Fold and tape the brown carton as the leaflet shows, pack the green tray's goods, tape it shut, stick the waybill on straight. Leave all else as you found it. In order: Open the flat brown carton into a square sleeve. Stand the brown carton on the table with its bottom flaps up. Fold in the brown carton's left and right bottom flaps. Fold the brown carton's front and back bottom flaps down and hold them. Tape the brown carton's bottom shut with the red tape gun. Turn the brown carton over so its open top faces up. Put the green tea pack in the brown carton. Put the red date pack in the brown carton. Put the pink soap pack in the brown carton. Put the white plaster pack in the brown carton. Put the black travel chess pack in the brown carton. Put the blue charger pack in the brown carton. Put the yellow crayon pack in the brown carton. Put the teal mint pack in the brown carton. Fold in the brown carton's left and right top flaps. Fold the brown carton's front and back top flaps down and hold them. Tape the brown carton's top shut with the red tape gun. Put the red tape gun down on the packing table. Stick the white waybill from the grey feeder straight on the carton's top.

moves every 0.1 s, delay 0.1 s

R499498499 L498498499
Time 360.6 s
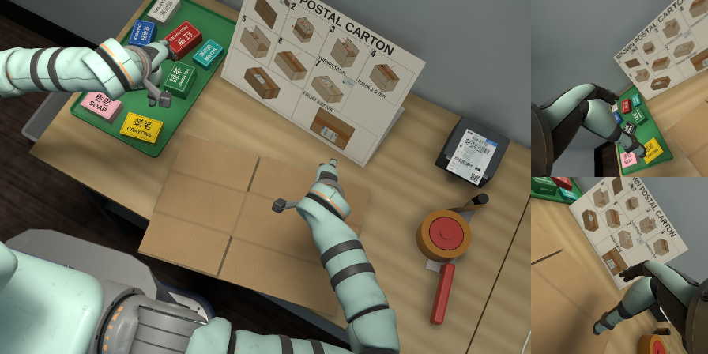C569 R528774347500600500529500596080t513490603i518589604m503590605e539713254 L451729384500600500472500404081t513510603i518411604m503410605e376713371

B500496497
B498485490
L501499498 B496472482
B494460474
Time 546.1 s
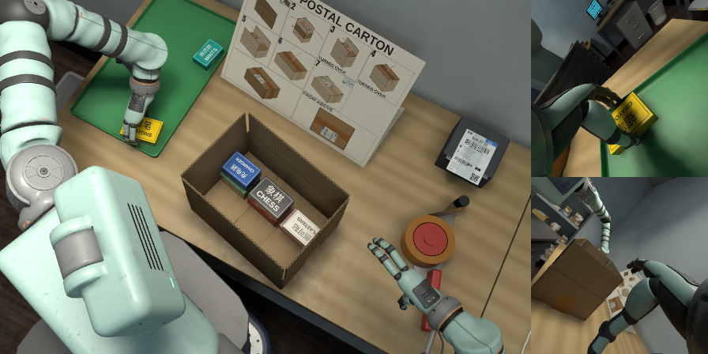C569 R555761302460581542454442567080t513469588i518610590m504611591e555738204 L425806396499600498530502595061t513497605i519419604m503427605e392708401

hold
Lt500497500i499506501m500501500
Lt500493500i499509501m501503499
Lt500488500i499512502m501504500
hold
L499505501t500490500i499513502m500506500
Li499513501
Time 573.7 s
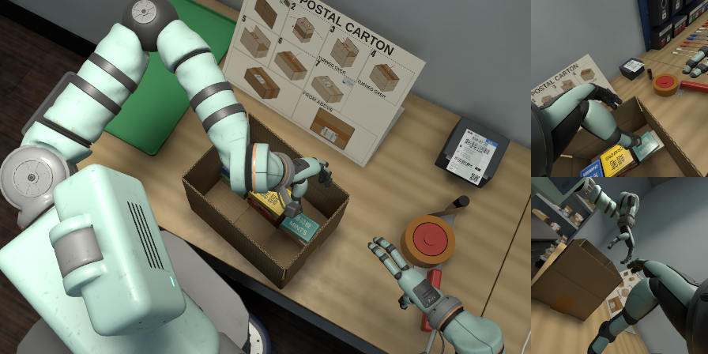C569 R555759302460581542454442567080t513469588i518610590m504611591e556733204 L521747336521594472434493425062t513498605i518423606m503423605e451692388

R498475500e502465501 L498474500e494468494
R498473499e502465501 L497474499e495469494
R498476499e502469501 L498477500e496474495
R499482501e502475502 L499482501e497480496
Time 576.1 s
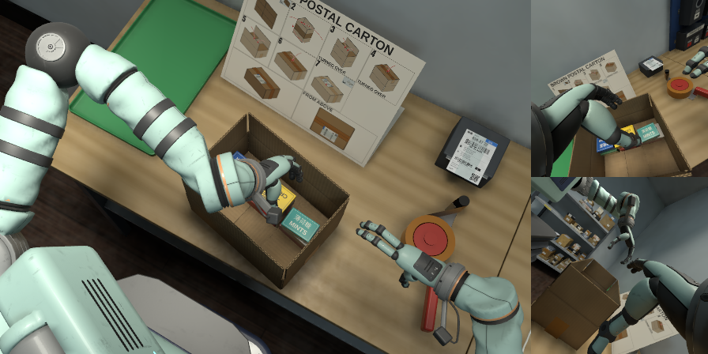C569 R550746306451582531438443554080t513469588i518610590m504611591e576712211 L508734330527594478455493411062t513498605i518423606m503423605e426674359

hold
hold
hold
hold
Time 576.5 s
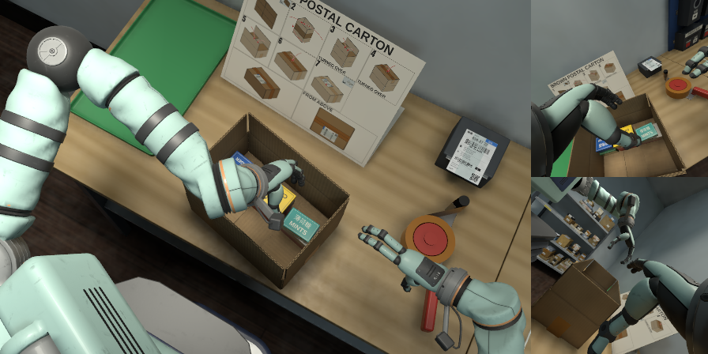C569 R551747305451581531438442554080t513469588i518610590m504611591e576712211 L509734329527594479455493411062t513498605i518423606m503423605e426674359

hold
Lt508495501i500495499m500498500
Lt532477498i501482495m500486500
Lt546456485i503472489m500468495
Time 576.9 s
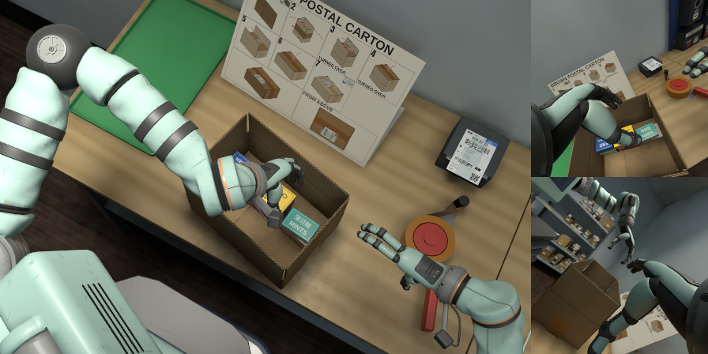C569 R550746306451581531438442554080t513469588i518610590m504611591e576712211 L509734330527594478455493411062t524493606i518417605m503420605e426674359

Lt538438469i503468483m500459488
Lt507434460i503475483m501464482
Lt490453469i502484487
Li501491491m501490490
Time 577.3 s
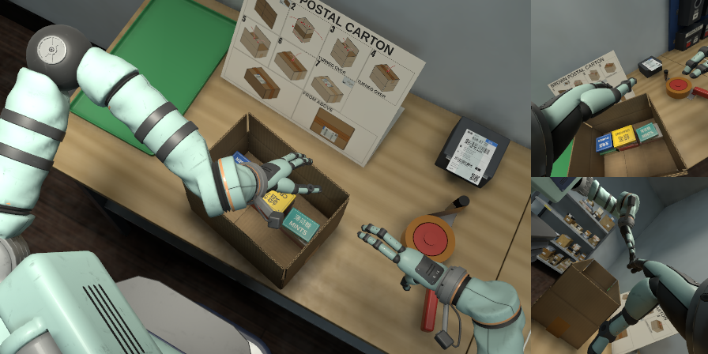C569 R550747306451581531438442554080t513469588i518610590m504611591e576712211 L509734330527594478455493411030t558422567i522384586m504376590e426674359

Lt490491495
Lt494496499
Lm500499499
L497500501500502501500
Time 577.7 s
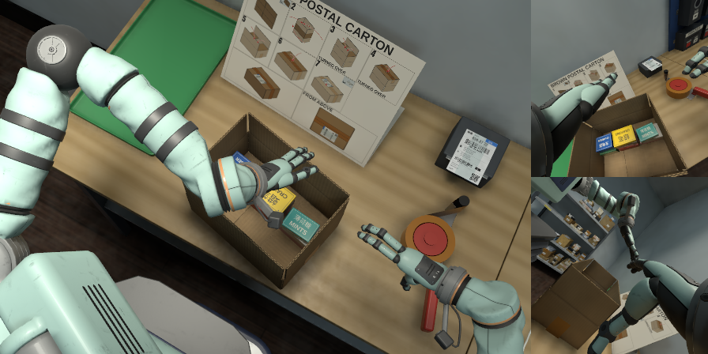C569 R550747305451581531438442554080t513469588i518610590m504611591e576712211 L509734330527594478455493411025t548413563i522380581m504372586e426674359

L495502504499504503500e495508504
L493503506499507505500e492516507
L491504508498510507500e489520509
L489506512498512507500e485522509
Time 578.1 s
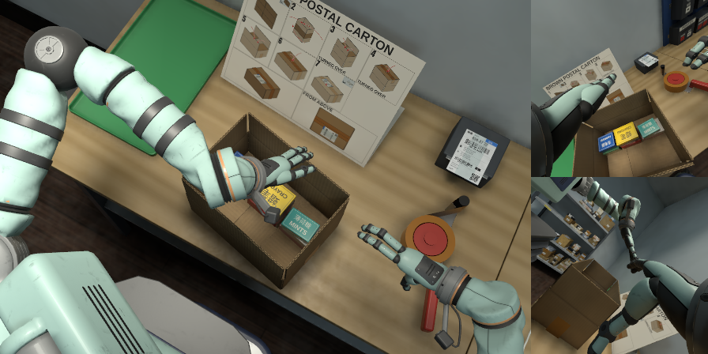C569 R550747306451581531438442554080t513469588i518610590m504611591e576712211 L506736332517595474446487417025t547413563i522379581m504371585e422680362

L487507514497515507500e480525510
L484508517496518507500e478529509
L480510519496520506500e475534508
L476511523496522504500e471535506
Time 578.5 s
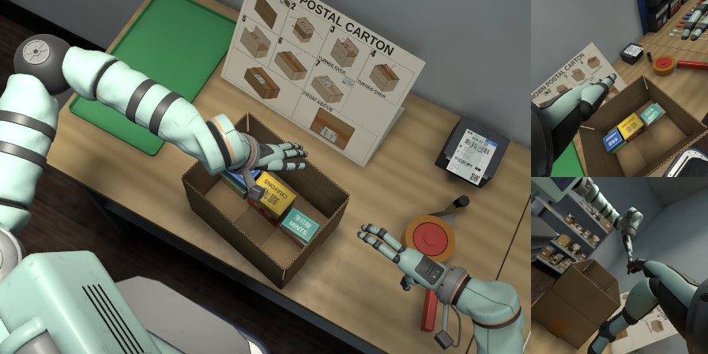C569 R550747306451581531438442554080t513469588i518610590m504611591e576712211 L499740339500594467428477434025t547413563i522379581m504371585e412692365

L473512526495524502500e468535503
L469513528496525500500e466535500
L465515530497525496500e463533497
L463517531498525493500e461531494
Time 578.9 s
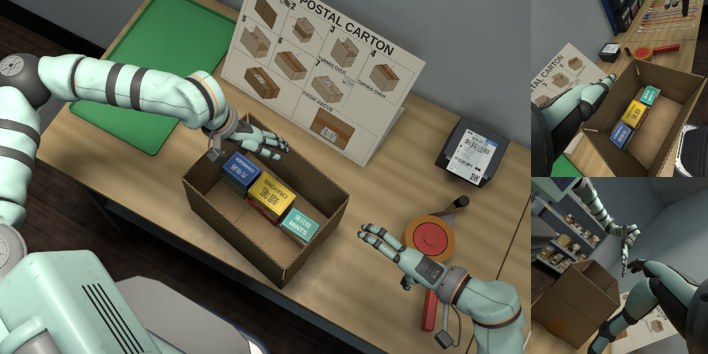C569 R550747306451581531438442554080t513469588i518610590m504611591e576712211 L486746351487592463409474467025t547413563i522379581m504371585e396707365

L460517531500525491500e462528491
L458517531502523489500e462525488
L457517530504521487500
L457516528506519487500
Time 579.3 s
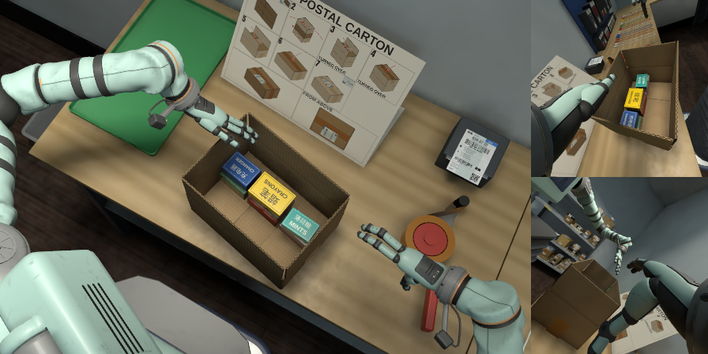C569 R550746306451581531438442554080t513469588i518610590m504611591e576712211 L468754365492595469400491500025t547413563i522379581m504371585e378719360

L458515526507517487500
L460513523508515487500
L462511520509513488500e474506485
L466509517510511489500e477502487
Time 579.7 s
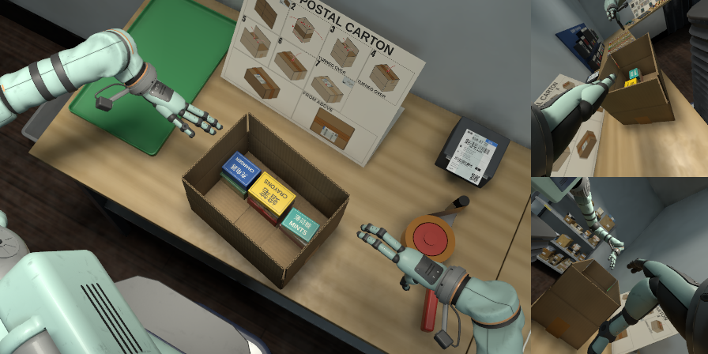C569 R550746306451581531438442554080t513469588i518610590m504611591e576712211 L450761375505598481403510522025t547413563i522379581m504371585e365723352

L471507514509509491500e482501489
L477505511508507493500e486501491
L483503508506504495500
L489501504504503497500
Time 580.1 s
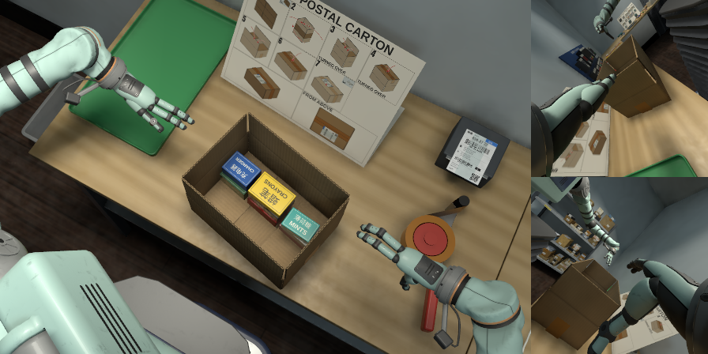C569 R550746306451581531438443554080t513469588i518610590m504611591e576713211 L440763381516598492408518534025t547413563i522379581m504371585e358724347

L494500501
L498499500501500500500
hold
hold
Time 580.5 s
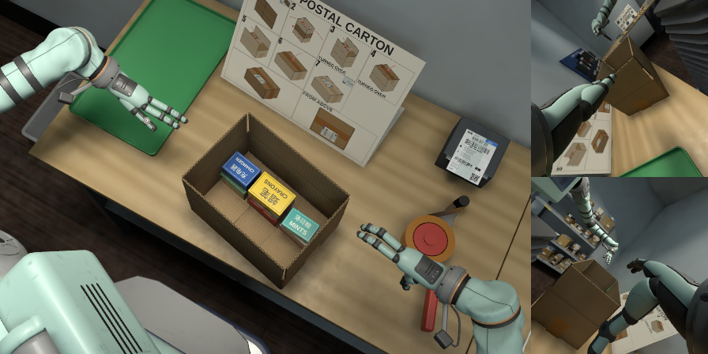C569 R550746306451581531438443554080t513469588i518610590m504611591e576712211 L439764382517598494408518535025t547413563i522379581m504371585e357724347

hold
hold
hold
L500498498
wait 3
R489503510 L502503497
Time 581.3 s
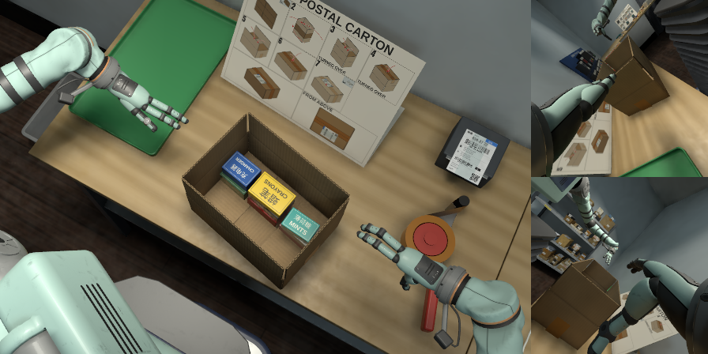C569 R550746306451582531438443554080t513469588i518610590m504611591e576712211 L439764381516598494408518535025t547413563i522379581m504371585e357724347

R478508520 L505507494
R474510524 L506508494
R475510524 L507508494
R475509524 L506508493
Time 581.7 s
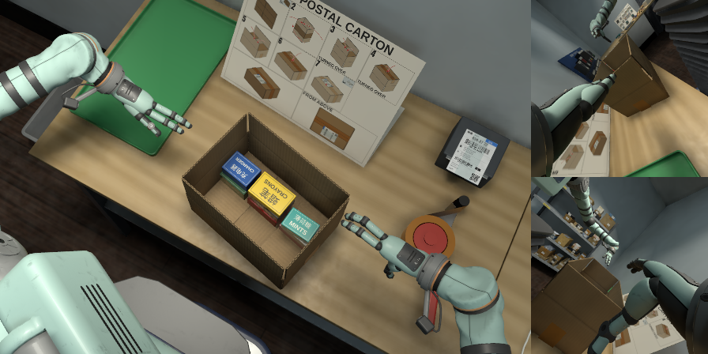C569 R541751314451582530438443554080t513469588i518610590m504611591e577719220 L441767379516598494408518535025t547413563i522379581m504371585e358727347

R474509524 L506507492
R474509523 L506507492
R475509523 L506508493
R476509523 L506508493
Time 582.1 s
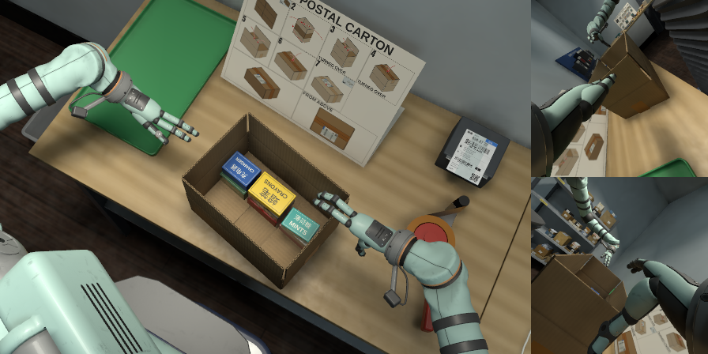C569 R530755325451582530438443554080t513469588i518610590m504611591e576725231 L444771377516598494408518535025t547413563i522379581m504371585e359730346

R477509522 L506507494
R485505513 L503503496
hold
hold
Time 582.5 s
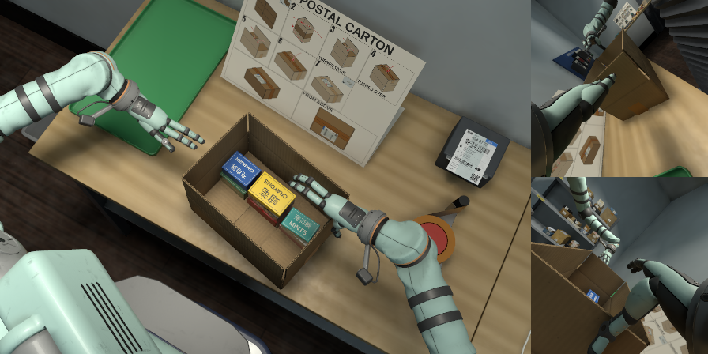C569 R522759333451582530438443554080t513469588i518610590m504611591e574728238 L446774375516598494408518535025t547413563i522379581m504371585e360731346

hold
hold
hold
R501499500
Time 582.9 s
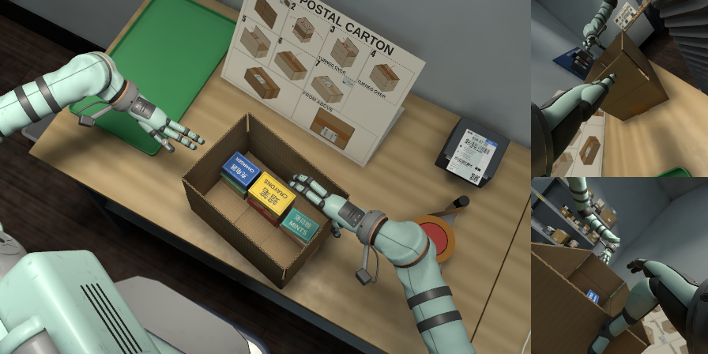C569 R522759332451582531438443554080t513469588i518610590m504611591e574728238 L446774375516598494408518535025t547413563i522379581m504371585e360731346

L500499499
hold
hold
R493497504500501499500 L507497493
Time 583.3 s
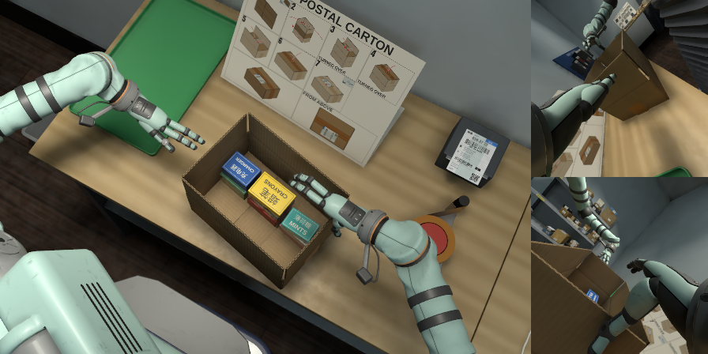C569 R522759333451582531438443554080t513469588i518610590m504611591e574728238 L446774375516598494408518535025t547413563i522379581m504371585e360731346

R487496510 L513497487500501501500
R487497511498500498500 L512497488
R490499509498500497500t500500501 L509498491501500501500
R494499505499500498500 L505498494m500500501
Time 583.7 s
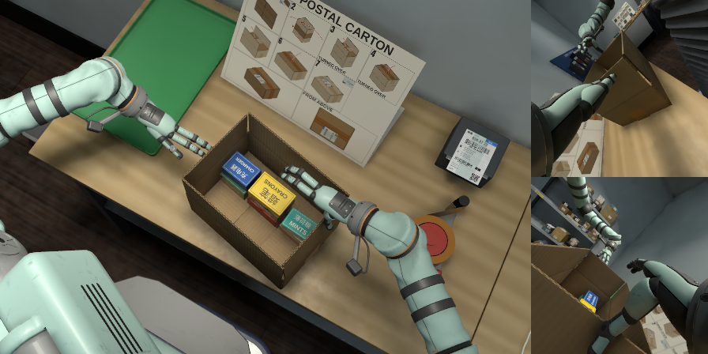C569 R518759337454584529437446555080t514468588i518610590m504611591e574727244 L451773370515599494408516536025t547413563i522379581m504372586e362732347

Rt499500501
hold
R499498499t498501500
R497499501499500499500 L502499497m500499498
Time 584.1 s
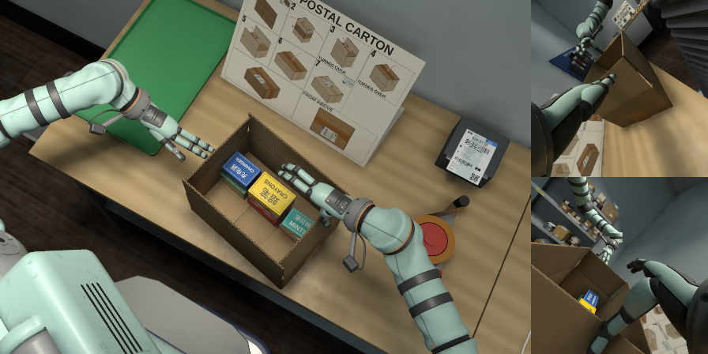C569 R517759337454584529437446556080t513468589i518610590m504611591e574726245 L452773370515599494408516536024t547413563i522379581m504372587e362732347

R488506509495500494500 L511503488501500503500
R479513517491500490500 L520507480502500506500
R479518519489500488500 L522512479503500507500
R481521518489500487500e490484541 L519515482503501506500
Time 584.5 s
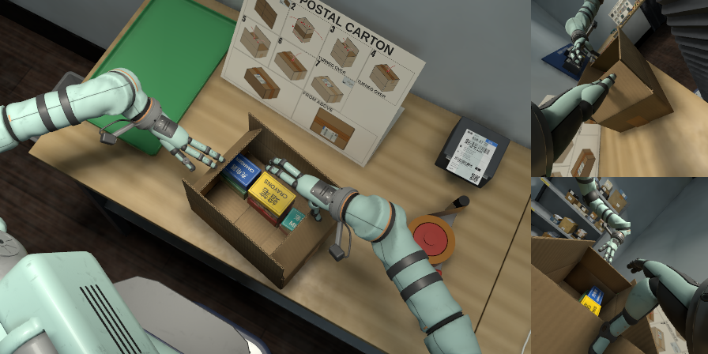C569 R510764343465592519431461561080t512469589i518610590m504611591e573720258 L459776364509600496407509536025t547413563i522379581m504370584e367733349

R484524515489500487500 L514517486503501506500
R486527511489500488500t499500500 L510517489503500506500
R489530509489500488500 L507517492503500506500
R491532508490500488500 L505514495502500505500
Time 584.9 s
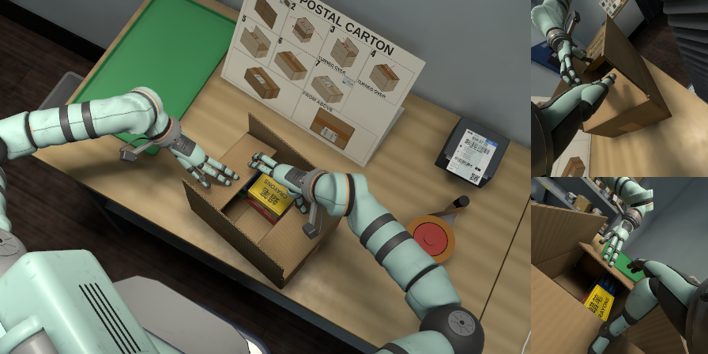C569 R505777348484599502425487565080t513469588i518610590m504611591e566715274 L463784359501600500407501536026t547413563i522379581m503370583e373737350

R494530504493500491500 L503509497502500504500
R498524500495500494500 L501504498m501502502
R500513499498500497500
R501504498 Lm501501502
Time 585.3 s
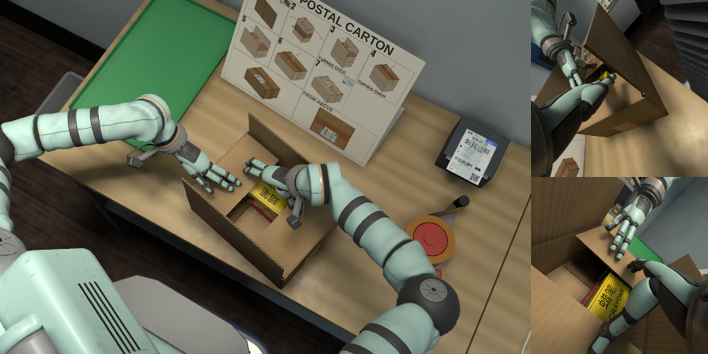C569 R503787350495600493425501566080t513469588i518610590m504611590e560716281 L464787359497600501407497536025t547413563i522379581m504371585e374738350

L501499499500500501500
Rm499499501 Lm499500500
Rm499498501 L499495500500500499500m499500500
Rt498500501 L495477503498499494500
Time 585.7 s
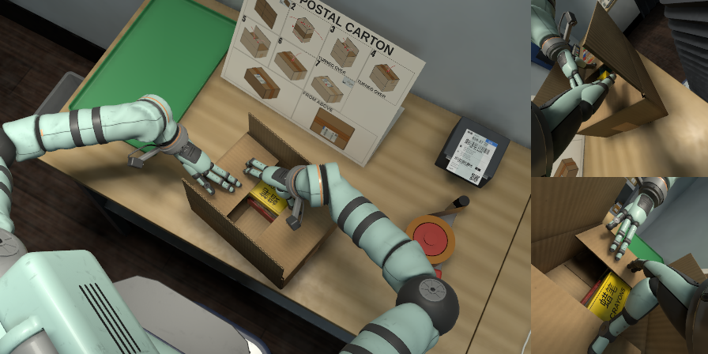C569 R503787349495600494425500566080t513469588i518610590m504612590e560716281 L464786359497600501407497536025t547413563i522379581m504371586e374737350

L492459506495498488500
Rm498498502 L491456505494497485500
Rt497501501 L493462501495496485500
Rt498501500m498497502 L498475493496493486500
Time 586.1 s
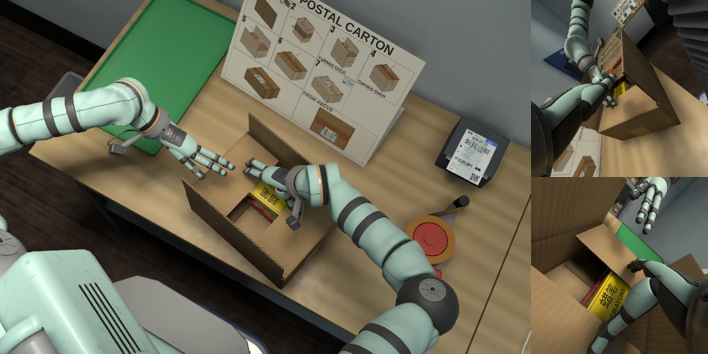C569 R503787349495600494425500566080t512469589i518610590m504612590e560716281 L461770361518598495407518531025t547413563i522379581m503371586e364732348

L503488486497490486500
Rt498501500 L505496482498489487500
Rm499497502 L507500480499488487500
Rt499500500 L507502478499488487500
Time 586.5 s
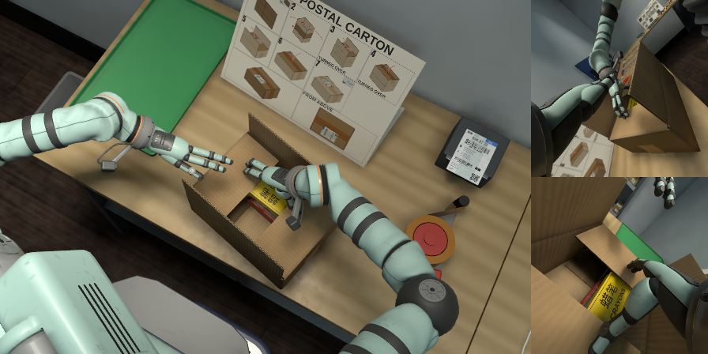C569 R503787349495600494425500566080t512469589i518610590m504612590e560716281 L463767354538593497409538515025t547413563i522379581m503371586e357738339

L507503478498488487500
L508503478498488487500
Rm499496503 L507502478499488487500
L506503479499487488500
